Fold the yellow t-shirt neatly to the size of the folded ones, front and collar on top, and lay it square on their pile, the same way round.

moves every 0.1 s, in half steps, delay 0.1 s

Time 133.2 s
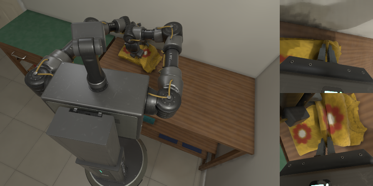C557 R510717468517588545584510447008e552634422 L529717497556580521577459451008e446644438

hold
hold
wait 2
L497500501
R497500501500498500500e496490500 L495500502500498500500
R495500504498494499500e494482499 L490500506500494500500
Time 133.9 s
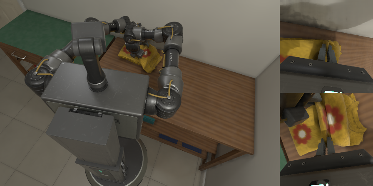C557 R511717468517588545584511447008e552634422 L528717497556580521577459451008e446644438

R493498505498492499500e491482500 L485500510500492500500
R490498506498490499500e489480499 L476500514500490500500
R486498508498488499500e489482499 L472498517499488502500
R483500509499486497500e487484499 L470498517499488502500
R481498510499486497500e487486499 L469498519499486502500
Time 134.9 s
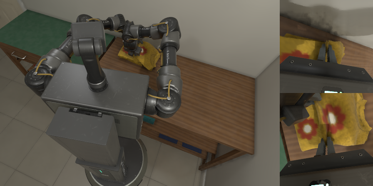C557 R504717472511589544593507463008e546628422 L516717503550581529585459466008e437642442

R474500510497494498500 L464502514
R471500511497496498500 L464502514499496502500
R471502511497496498500 L465502513498496503500
R471502511497496498500 L465502513
R472502509497494498500 L468502512496498503500
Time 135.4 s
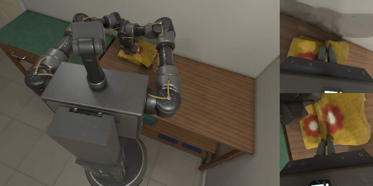C557 R496718475511590542595504468008e538629423 L506718507547583529587460471008e431641443

R474500509 L474500510
R480500507498498499500 L480500507499498502500
R485500506498498499500 L485500506
R491500504 L492500502500498500500
L496500503
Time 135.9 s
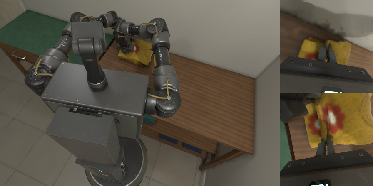C557 R491718476511591540596502470008e533630423 L501718509546584529588461473008e429641444

hold
hold
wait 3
R497500501 L498500499
R496500500498500499500 L496500500499502502500
R488500500498502499500 L493500501
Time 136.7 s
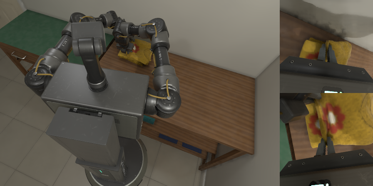C557 R491718477510591540596502471008e531631423 L501718509546584529588461473008e429641444

R484500500498504499500 L490500501497504501500
R480500503497504498500 L486500501497504501500
R479500504497504498500 L483500502497506501500
R478502506497504496500 L483502502497506501500
R479502504497504496500 L485502503497506501500
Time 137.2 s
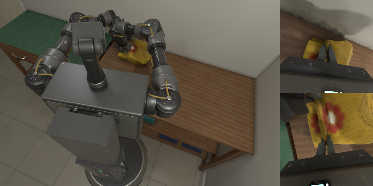C557 R486718478513592537595500468008e524632422 L498718510546585525587461470008e427641444

R479504504497504496500 L485504503497506501500
R480506503497504498500 L483506502497504501500
R480508503497502498500 L485510503497504501500
R485508503497502496500 L486508504
R489506503 L492506502499502502500
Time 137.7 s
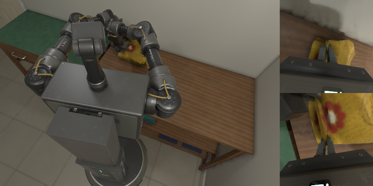C557 R482719479516593534594497465008e516634421 L494720511547586521586461468008e427642444

R495504502 L495504502
R497502501500500500500 L498502499
hold
hold
R498500499
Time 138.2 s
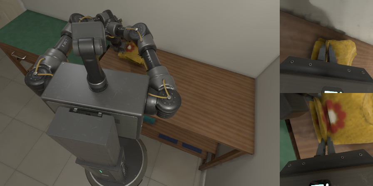C557 R481720479518593533593495464008e512636420 L493720511547586521586461467008e427642444

hold
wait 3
R497500501498500499508 L499502502500500500508
R496500503498500499516 L496502503498500499516
R495500502 L495500502
R495498502500500500510 L494496503500500500519
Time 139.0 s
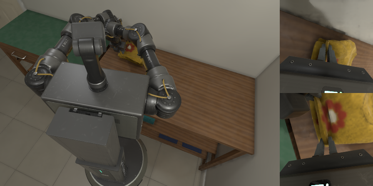C557 R480720479518593533593494464024e511636420 L492721511547586520586461467020e427643444

R492496502 L494494503
R492494502500500500508 L492492502500500500508
R491492504 L491492504
R491492504500500500506e492510498 L491492504500500500506
R491492504501500503500e502510501 L491492504
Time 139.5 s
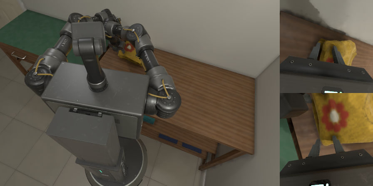C557 R478719480518593533593494464040e508636419 L491719512547586520586461467040e425642444

R492490502503500504504 L492490502500500500504
R491486504503500504500 L492488502
R490482501503500504500 L490484501
R492476502502500505500 L490476501
R495472502502500505500 L495472502
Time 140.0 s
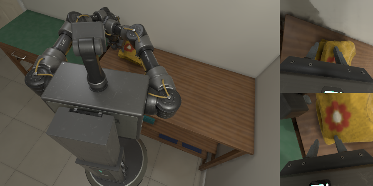C557 R476716481515593534593498464050e509635419 L488716513547586520586461467050e423639445

R497476501503500504500 L497474501
R498476499504500505500 L498478499502500501500
R497470496506500506500 L497468496503500502500
R497460494509500505500 L497458494503500502500
R500454488511500504500 L496454491503498502500
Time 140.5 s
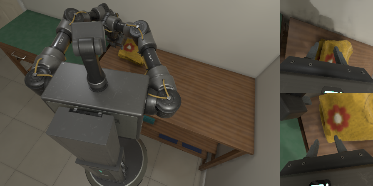C557 R475710481512592537593502464050e513632420 L487710513546586521586462467050e421635444

R501454482513500501500e526458499 L496456486
R508458474514502499500e524450495 L495460484501500503500
R511462467515502497500e519442490 L493460480
R516466459514502499500e525442489 L495464476501500503500
R519470451514500499500e521442487 L494468474501500503500
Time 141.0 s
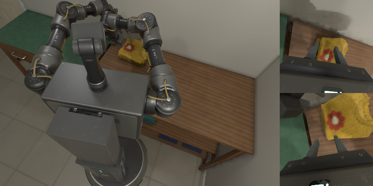C557 R476699475512587549593507464050e521617418 L486699509545586523587464467050e415624443

R524476445513500498500e516444484 L494476474
R523482447513502498500e506446481 L494482474
R519490458508502498500e500458484 L496488479499500502500
R513494473505500498500e496470486 L496492486
R508498486
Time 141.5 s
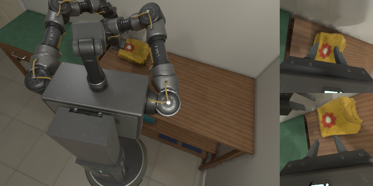C557 R481694464513581557593510465050e523607415 L484694503543587523588465467050e411620443

hold
hold
hold
hold
R504504497
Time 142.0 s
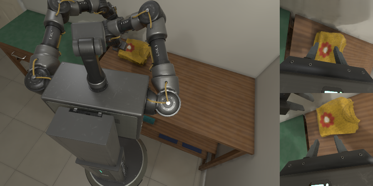C557 R482694462513581558593510465050e523605414 L484694503543587523588465467050e411620442

R508508493498502499500
R519516487
R526526482497500498500
R533536477495500497500
R539544476493500496500
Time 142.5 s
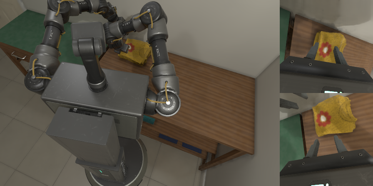C557 R486698459514582556593509464050e525606415 L484694503543587523588465467050e411620442

R539550476492500498500
R538554478492500498500
R534556480493500496500
R531556485495500497500
R527558488496500495500e505534512
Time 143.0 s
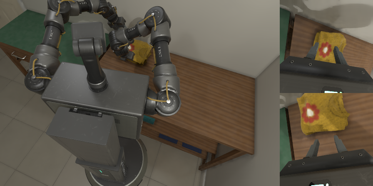C557 R495712454516584551593504464050e531615419 L484694503543587523588465467050e411620442

R524558490e499536511
R518554492498500495500
R514544496
R510530499499500497500
R505520498
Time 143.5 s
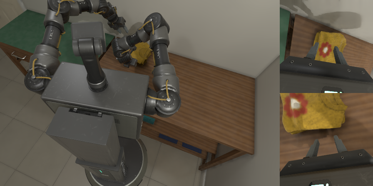C557 R500723452519585550593500464050e530622421 L484694503543587523588465467050e411620442

R503508499
hold
hold
R500502500
R502504501
R503504504
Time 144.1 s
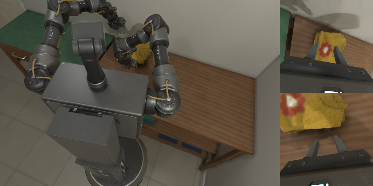C557 R500726452519585549593500464050e530625422 L484694503543587523588465467050e411620442

R506506506
R508508507
R508508507
R507506508
R507504508
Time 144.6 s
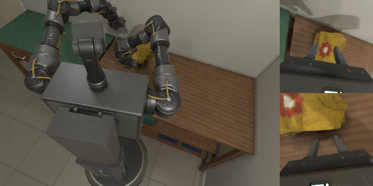C557 R502727454519585549593500464050e531626422 L484694503543587523588465467050e411620442

R506504510
R504502509500498500500
R506502510
R506500510
R505498512
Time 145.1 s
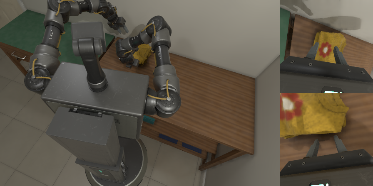C557 R503728456519585550593500464050e533627422 L484694503543587523588465467050e411620442

R505496512
R503494511
R504494509
R504492509
R504492509
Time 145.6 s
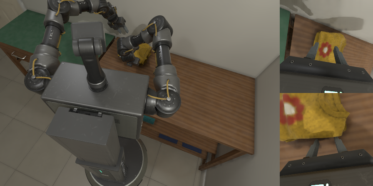C557 R504727459519585550593500464050e535627422 L484694503543587523588465467050e411620442

R502492508
R502492508
R504490509
R504490509
R504492509
